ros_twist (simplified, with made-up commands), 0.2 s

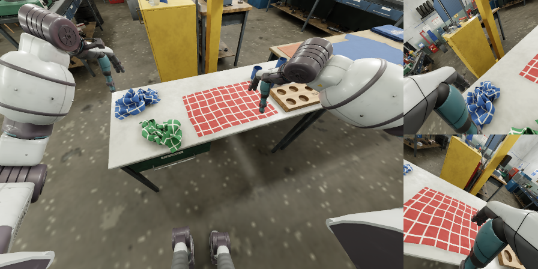R 626 -298 1028, 0 0 -100, 100 0 0, 119, tips 21 -14 152, 30 130 154, 6 130 155. L 756 325 1079, 0 0 -100, -100 0 0, 119, tips 21 13 152, 30 -130 154, 6 -130 154. Base. Camera 179 -6 1444, 55 -5 -84, -9 -100 0

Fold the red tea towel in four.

right_twist: {linear: {x: 0.000, y: 0.000, z: 0.000}, angular: {x: 0.00, y: 0.00, z: 0.00}}
right_gripper: {position: 0.119}
right_thumb: {thumb_x: 0.000, thumb_y: 0.000, thumb_z: 0.000}
right_index: {index_x: 0.000, index_y: 0.000, index_z: 0.000}
right_middle: {middle_x: 0.000, middle_y: 0.000, middle_z: 0.000}
left_twist: {linear: {x: 0.000, y: 0.000, z: 0.000}, angular: {x: 0.00, y: 0.00, z: 0.00}}
left_gripper: {position: 0.119}
left_thumb: {thumb_x: 0.000, thumb_y: 0.000, thumb_z: 0.000}
left_index: {index_x: 0.000, index_y: 0.000, index_z: 0.000}
left_middle: {middle_x: 0.000, middle_y: 0.000, middle_z: 0.000}
cmd_vel: {linear: {x: 0.024, y: -0.176}, angular: {z: 0.10}}
